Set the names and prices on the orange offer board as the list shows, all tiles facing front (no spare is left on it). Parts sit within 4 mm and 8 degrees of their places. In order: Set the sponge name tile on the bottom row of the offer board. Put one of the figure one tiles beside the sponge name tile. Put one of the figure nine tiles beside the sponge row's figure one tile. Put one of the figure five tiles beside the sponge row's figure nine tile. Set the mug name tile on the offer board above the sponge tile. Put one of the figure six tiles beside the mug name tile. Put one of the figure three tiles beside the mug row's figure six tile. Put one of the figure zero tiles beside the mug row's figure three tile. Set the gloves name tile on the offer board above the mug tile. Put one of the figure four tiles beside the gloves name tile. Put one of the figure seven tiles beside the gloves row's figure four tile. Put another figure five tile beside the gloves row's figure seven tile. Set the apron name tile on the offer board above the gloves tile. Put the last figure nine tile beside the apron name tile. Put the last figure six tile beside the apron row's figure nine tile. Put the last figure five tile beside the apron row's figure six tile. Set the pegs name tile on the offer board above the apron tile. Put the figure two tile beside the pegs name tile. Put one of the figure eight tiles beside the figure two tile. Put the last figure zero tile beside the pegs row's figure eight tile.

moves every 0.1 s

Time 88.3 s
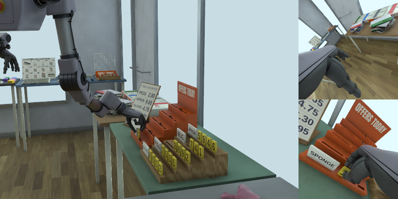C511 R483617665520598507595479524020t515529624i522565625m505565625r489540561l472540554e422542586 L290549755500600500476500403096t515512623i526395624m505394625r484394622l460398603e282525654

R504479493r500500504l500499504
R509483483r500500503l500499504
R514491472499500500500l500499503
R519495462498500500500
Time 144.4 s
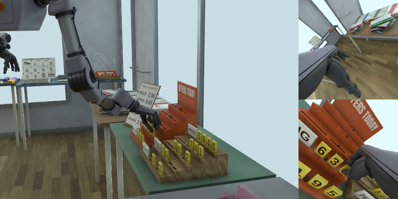C511 R503612645525596489594479527000t514539624i521554626m505555625r488543556l472540551e434540575 L291549755500600500476500403096t515512623i526395624m505394625r484394622l460398603e282525654

R500500500
hold
Rt507533483i498481491m500485492
Rt502512496i499493498m500495498
R500499500t500499500i500501500m500501500
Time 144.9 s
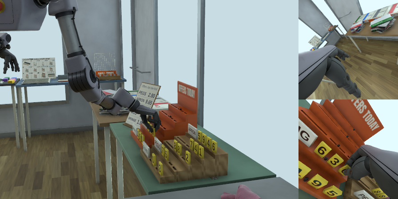C511 R503612645525596488594479527001t514539624i521555626m505555625r488543556l472540551e434540576 L290549755500600500476500403096t515512623i526395624m505394625r484394622l460398603e282525654

hold
Ri500501500
Rt500500499m500501500
Rt500498500i500503500m500503500
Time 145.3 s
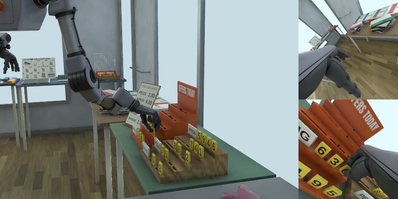C511 R503612645525596488594479527006t514536624i521557626m505557626r488543556l472540551e434540575 L290549755500600500476500403096t515512623i526395624m505394625r484394622l460398603e282525655

R500499500t500494499i501508499m500507499r500499503l500499502
R500497500t501492500i501508499m500508500r500499505l500499504
R500493500t501494500m500505500r500499505l500499504
R500488499i500502500r500499506l500499505
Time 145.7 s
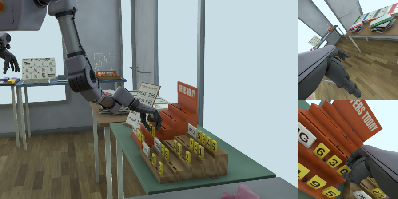C511 R503610645525596488594479527020t515529624i522565625m505565625r488541561l473539555e434540575 L290549755500600500476500403096t515512623i526395624m505394625r484394622l460398603e282525654

R500483498r500499505l500499504
R499481496r500499504l500499504
R497487488
R495497478501499501500t500501500
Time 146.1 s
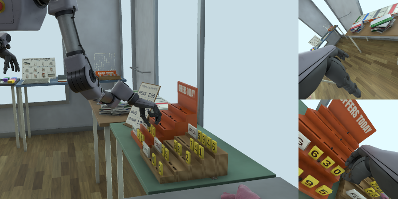C511 R502603641525596489594479528021t515529624i522565625m505565625r489540565l473538559e435539569 L290549755500600500476500403096t515512623i526395624m505394625r484394622l460398603e282525654

R494505468504499502500r500500501
R493508460506500502500
R492510455507500503500
R491511453508500503500
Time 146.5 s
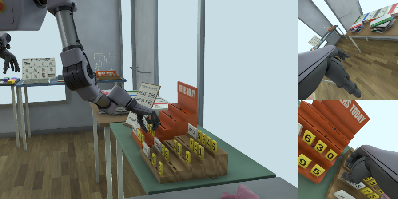C511 R498607623521598498594480526020t515530624i522565625m505565625r489540566l473538559e435534551 L290549755500600500476500403096t515512623i526395624m505394625r484394622l460398603e282525655

R491510455507500503500
R492509461505500502500
R494511469503500501500
R495514476
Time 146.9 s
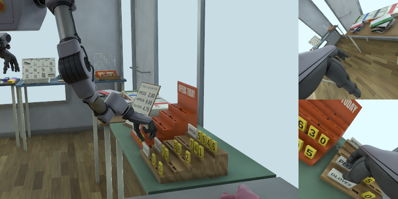C511 R495611609519598504595481525020t515530624i522565625m505565625r489540566l473538559e436526536 L290549755500600500476500403096t515512623i526395624m505394625r484394622l460398603e282525655

R497517488
R499520495
R500517500
R500512501
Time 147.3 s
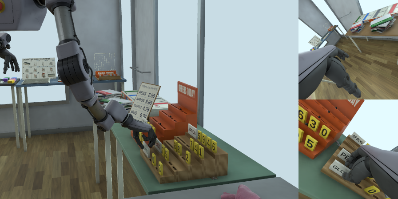C511 R495619605519598504595480525020t515530624i522565625m505565625r489540566l473538559e434528538 L290549755500600500476500403096t515512623i526395624m505394625r484394622l460398603e282525654

R500506500
hold
R500500500
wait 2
Rt500503500i500496500m500497500
R500500500501500501500t500505500i500495500m500495500
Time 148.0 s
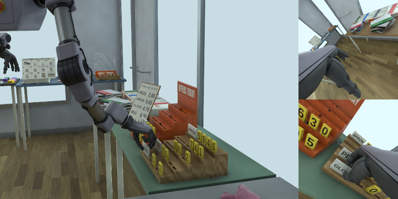C511 R494620605519598504595481525019t515530624i522564625m505564625r489540566l473538559e434528539 L290549755500600500476500403096t515512623i526395624m505394625r484394622l460398603e282525654

Ri499495500m500495500
R500500500500500500500t500504500i499494500m500495500
Rt500504500i499494500m500495500
Rt500504500i499494500m500495500
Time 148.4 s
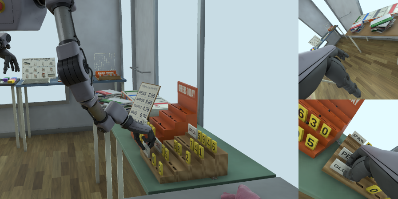C511 R494620605518598505595481525008t515535624i521558626m505559625r489540566l473538559e434528539 L290549755500600500476500403096t515512623i526395624m505394625r484394622l460398603e282525654

Rt500504500i499494500m500495500
R500498500t500501500i500498500m500499500
R500493500t502517494i499491496m500493496r500500498l500500499
R500487501t504533484i499484492m500486492r500500497l500500497
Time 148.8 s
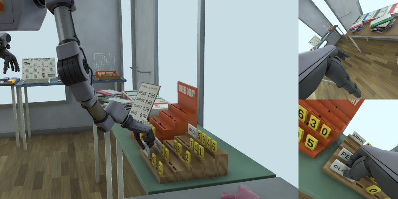C511 R494619605518598505595481525003t515536625i521554626m505555625r489540566l473538559e435528538 L290549755500600500476500403096t515512623i526395624m505394625r484394622l460398603e282525654

R501480506t507543475i498478488m500481488
R502475514500500499500t507541475r500500497
R503474527501500498500t507540476i498476488m500480488r500500497l500500498
R503475538501500496500l500500498
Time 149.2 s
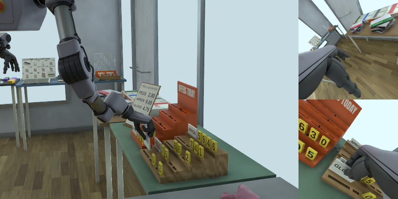C511 R495610610519598505595480525000t514539624i521554626m505555625r489540563l473538556e436527537 L291549755500600500476500403096t515512623i526395624m505394625r484394622l460398603e282525654

R504475545502500494500r500500497l500500498
R504475546503500492500l500501498
R503476548504501491500
R503479549505501490500r500501497l500501498
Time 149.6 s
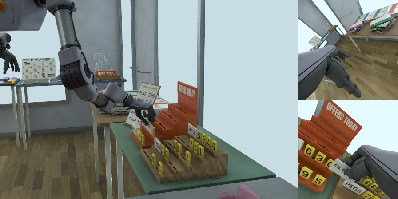C511 R497598632530595509592468523000t514539624i521554626m505555625r489540559l473539553e433534549 L291549755500600500476500403096t515512623i526395624m505394625r484394622l460398603e282525654

R503483550505500489500
R504487551505500488500
R504492552505500488500r500501499l500501499
R504497554505500489500
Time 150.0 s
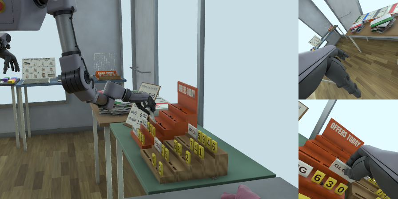C511 R499592655547587516585451520000t514539624i521554626m505555625r488541557l472539552e430540568 L290549755500600500476500403096t515512623i526395624m505394625r484394622l460398603e282525654

R504502554504500491500
R504505552504500492500
R504506549503500494500
R504507543502500496500
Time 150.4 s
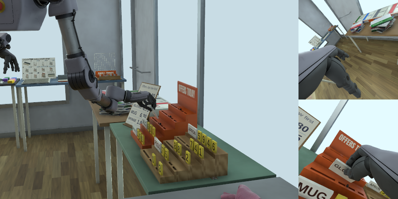C511 R501593678557580520578440516000t514539624i521554626m505555625r488542556l472540551e430541593 L290549755500600500476500403096t515512623i526395624m505394625r484394622l460398603e282525654

R504508535
R503509527
R501511515
R500511505
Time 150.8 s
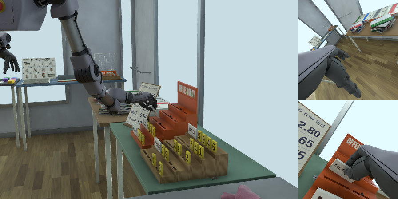C511 R503597691559578521577438515000t514539624i521554626m505555625r488542556l472540551e433536609 L291549755500600500476500403096t515512623i526395624m505394625r484394622l460398603e282525654

hold
hold
hold
hold
R500501500
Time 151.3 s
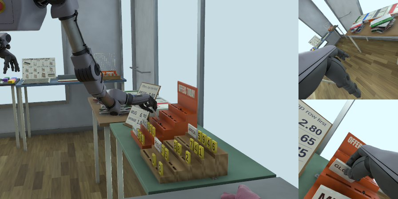C511 R503598691558578521577438516000t514539624i521554626m505555625r488542556l472540551e433536611 L290549755500600500476500403096t515512623i526395624m505394625r484394622l460398603e282525654

hold
hold
hold
R496502499500499499500
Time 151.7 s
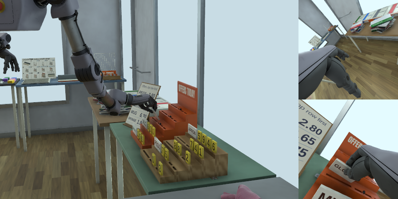C511 R503599691558578521577438516000t514539624i521554626m505555625r488542556l472540551e433536611 L290549755500600500476500403096t515512623i526395624m505394625r484394622l460398603e282525654

R493505497501499498500
R492507496501499498500
R495505497500500500500
R499503497498500504500
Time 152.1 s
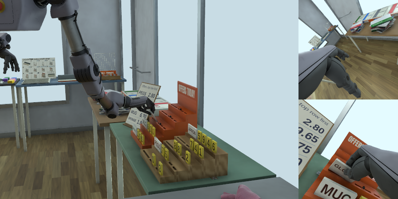C511 R500601690559578522576438516000t514539624i521554626m505555625r488542556l472540551e432536610 L290549755500600500476500403096t515512623i526395624m505394625r484394622l460398603e282525654

R502500498497499508500
R506499500496499513500
R508499502495499516500
R509501503493499516500t508539477i498475487r500501499
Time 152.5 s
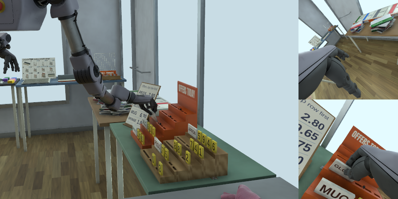C511 R502601690544588518586453521000t514539624i521554626m505555625r488542556l472540551e432537607 L290549755500600500476500403096t515512623i526395624m505394625r484394622l460398603e282525654

R509503503492500515500
R509505504492500515500
R509507504493500514500
R505504503495500509500
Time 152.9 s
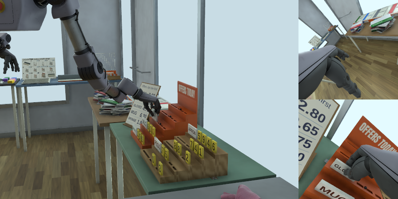C511 R505603691522597507594477526000t515539624i521554626m505554625r488543555l472540551e436534613 L291549755500600500476500403096t515512623i526395624m505394625r484394622l460398603e282525654

R502501501
hold
hold
Rt506531485i498481491m500484491
R499501500t502511496i499493497m500494497
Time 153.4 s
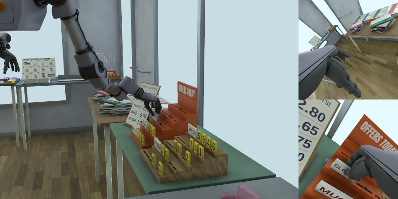C511 R505603691521598506594479526001t515539624i521554626m505555625r488543555l472540551e437534614 L291549755500600500476500403096t515512623i526395624m505394625r484394622l460398603e282525654

R499500500t500499500i500501500m500501500
hold
Ri500501500m500501500
Rt500500499
R500499500t500498500i500503500m500503500
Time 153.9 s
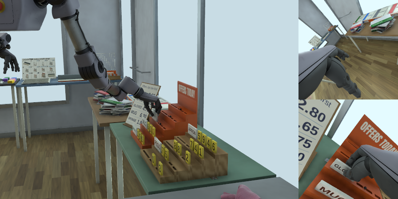C511 R505603691521598506594478526005t514536624i521557626m505557625r488543555l472540551e437534614 L291549755500600500476500403096t515512623i526395624m505394625r484394622l460398603e282525655

R500498500t500494499i501507499m500507499r500499503l500499502
R500492500t501491500i501509499m500509499r500497506l500499504
R500485499t501494500i501506499m500506500r500498508l500499504
R502481496i500503500m500502501r500498506l500499505
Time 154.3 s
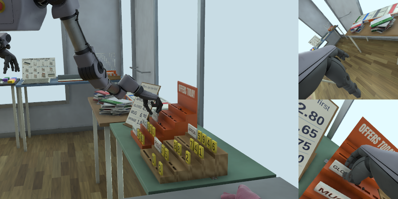C511 R505600691521598506594478526021t515529624i522564625m505565625r489540561l473539555e436535612 L290549755500600500476500403096t515512623i526395624m505394625r484394622l460398603e282525654

R503480491t500500501r500500505l500499504
R507486481
R511496470r500500502l500499502
R514500459499500500500i500499500
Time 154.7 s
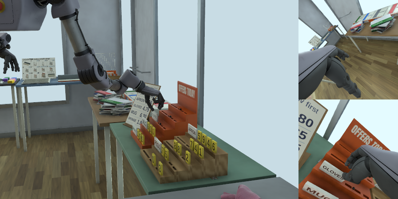C511 R508594683521598506594478526021t515529625i522565625m505564626r489540566l473538559e438537602 L290549755500600500476500403096t515512623i526395624m505394625r484394622l460398603e282525655

R516502452498500500500l500500501
R518503448498500499500
R518502449497500499500
R518502448496501500500
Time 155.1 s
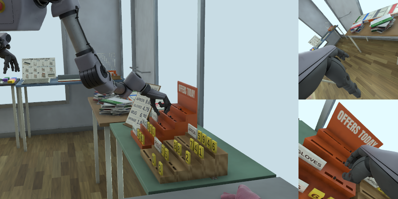C511 R515595661522598503594478527020t515529625i522564625m505564626r489540566l473538560e445537581 L290549755500600500476500403096t515512623i526395624m505394625r484394622l460398603e282525655

R518503448496501500500
R518503450497500499500
R518503449496500499500
R518502449496500500500
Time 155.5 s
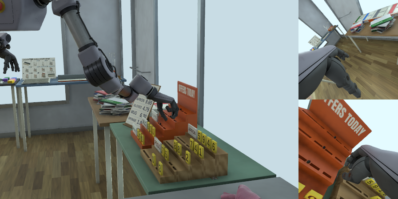C511 R523596638522597497594479527020t515529625i522564625m505564626r489540566l473538560e453531562 L290549755500600500476500403096t515512623i526395624m505394625r484394622l460398603e282525655

R517502450496500500500
R517503448496501499500
R518503448496501499500
R518502449496500499500
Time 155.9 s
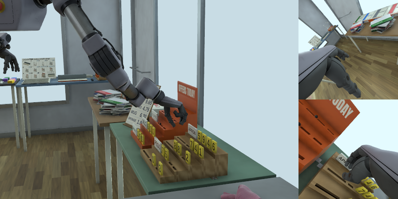C511 R531597615523597491594480528020t515529625i522564625m505564626r489540566l473538560e462520547 L290549755500600500476500403096t515512623i526395624m505394625r484394622l460398603e282525655

R518502450496500500500
R517503449497500500500
R518503449497500500500
R517502451
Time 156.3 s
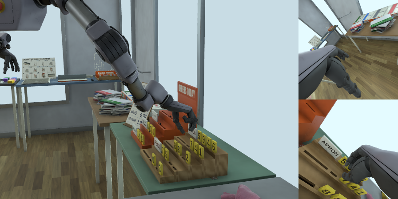C511 R539598592523596486594481529020t515529625i522564625m505564626r489540566l473538560e468507537 L290549755500600500476500403096t515512623i526395624m505394625r484394622l460398603e282525655

R515502456499501499500
R512504463
R509507471499500500500
R507513482
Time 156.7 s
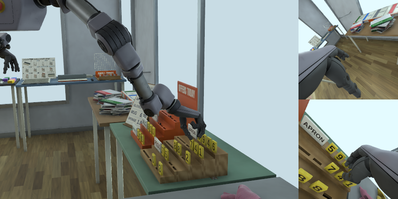C511 R544600577524596485594481529020t515529625i522564625m505564626r489540566l473538560e470501534 L290549755500600500476500403096t515512623i526395624m505394625r484394622l460398603e282525654

R503520491
R500520498
R499513501
R500506501
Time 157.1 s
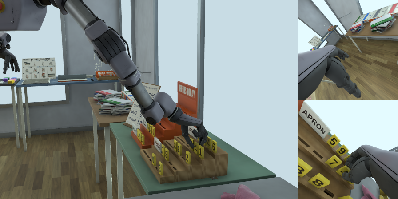C511 R546608573524596485594481529020t515529625i522564625m505564626r489540566l473538560e466509537 L290549755500600500476500403096t515512623i526395624m505394625r484394622l460398603e282525654

hold
hold
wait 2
Rt500504500i500497500m500496500
R500501499t500506500i500496500m500494500
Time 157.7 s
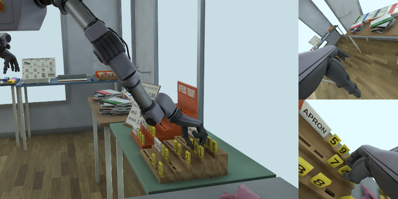C511 R546608573524596485594481529019t515529625i522564625m505564626r489540566l473538560e466510537 L290549755500600500476500403096t515512623i526395624m505394625r484394622l460398603e282525654

Ri500496500
Rt500505500i500496500m500494500
Rt500505500i500496500m500494500
Rt500505500i500496500m500494500
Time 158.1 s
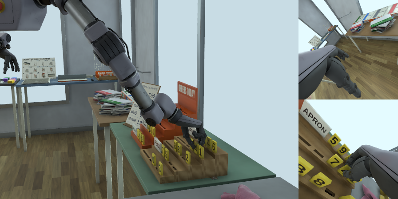C511 R546608573524596485594481529007t515536625i521559625m505556626r489540566l473538560e466510537 L290549755500600500476500403096t515512623i526395624m505394625r484394622l460398603e282525654

Rt500502499i500495500m500499499
R500499500t500500499i500495500
R501494500t500503499i500498500m500497499
R501487500t502519494i500494497m500490496r500500499l500500499
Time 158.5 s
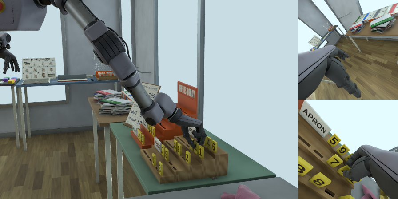C511 R546607573524596485594481529005t515535625i521555626m505556625r489540566l473538560e466509537 L290549755500600500476500403096t515512623i526395624m505394625r484394622l460398603e282525654

R501478500t504535484i499487493m500483492r500500497l500500497
R500471500t507544474i498480489m500478487
R499468504501500499500t506542475i498478489r500500497
R496469510r500500497l500500498
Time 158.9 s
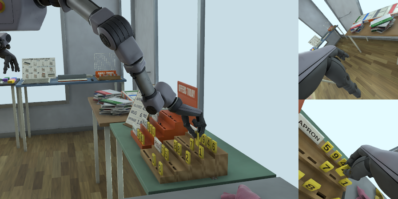C511 R546595574525596485594480529000t515540624i521556625m505554626r489540563l473538557e474495532 L291549755500600500476500403096t515512623i526395624m505394625r484394622l460398603e282525654

R491477519501500498500t506540476l500500498
R488485530502500497500r500500497l500500498
R484494539503501496500r500501497l500500498
R482500544504501495500
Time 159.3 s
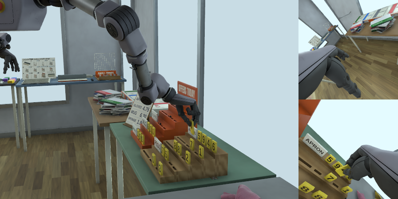C511 R542588584528595488593476528000t515540624i521556625m505554626r489540560l473538555e477491533 L290549755500600500476500403096t515512623i526395624m505394625r484394622l460398603e282525654

R481504546504500494500r500501497l500501498
R480505548505500493500
R480505549506501492500
R481505547506501492500r500501499l500501498
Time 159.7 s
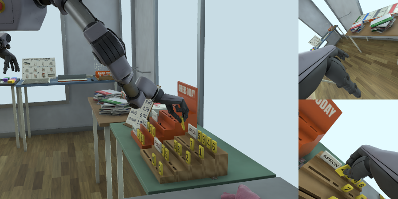C511 R532590607538592495590464524000t515540624i521556625m505554626r488541557l473539553e463513539 L290549755500600500476500403096t515512623i526395624m505394625r484394622l460398603e282525654

R481505548506501492500
R481505546506500492500
R481505547506500492500
R481505547505501492500
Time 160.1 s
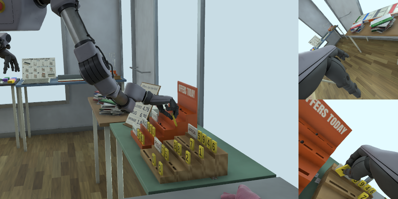C511 R524592628549587502585451520000t515540624i521556625m505554626r488542556l472539551e449530554 L290549755500600500476500403096t515512623i526395624m505394625r484394622l460398603e282525654

R480505548505501493500
R481505547505500494500
R482504547504500495500
R482504547503500495500
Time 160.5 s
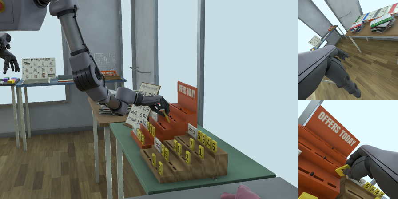C511 R516593650558581507580442515000t515540624i521556625m505554626r488542556l472539551e439539573 L291549755500600500476500403096t515512623i526395624m505394625r484394622l460398603e282525654

R483504542503500497500
R485504538502500498500
R489505530
R491508523
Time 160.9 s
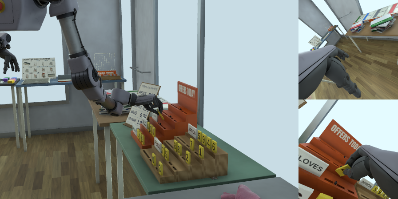C511 R510595667561579509578438513000t515540624i521556625m505554626r488542556l472539551e434540590 L290549755500600500476500403096t515512623i526395624m505394625r484394622l460398603e282525654

R495510512
R498509504
R500506500
hold
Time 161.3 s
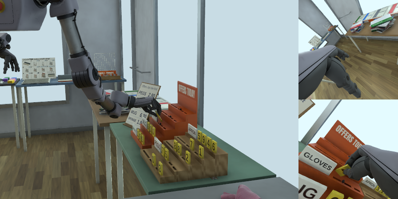C511 R508599670561579509578438513000t515540624i521556625m505554626r488542556l472539551e433540595 L291549755500600500476500403096t515512623i526395624m505394625r484394622l460398603e282525654

hold
hold
hold
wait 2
R497502499496497499500
